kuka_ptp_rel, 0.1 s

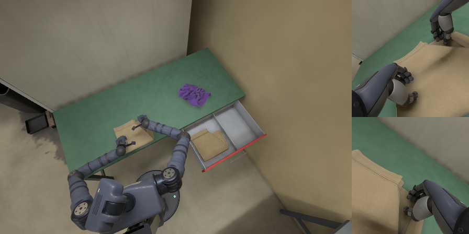R joints 52 36 -73 86 35 -52 54, 610 -140 839, -1 11 -99, 99 11 0, 20, tips 15 29 124, 21 65 125, 4 64 125, -12 65 122, -27 67 109. L joints 51 25 -86 105 13 -81 92, 493 26 842, 5 -9 -100, -99 -11 -4, 31, tips 15 -24 124, 21 -70 125, 4 -70 125, -12 -70 122, -28 -72 109. Torso joints 755. Base. Camera 47 -230 2183, 35 -15 -92, -36 -93 1

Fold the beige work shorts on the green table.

R: PTP_REL {A1 -0.05, A2 0.19, A3 0.03, A4 0.21, A5 0.01, A6 0.00, A7 0.01}
R: GRIP(20.3)
L: GRIP(34.8)
L: SET_middle({middle_x 0.0, middle_y -1.0, middle_z 0.2})
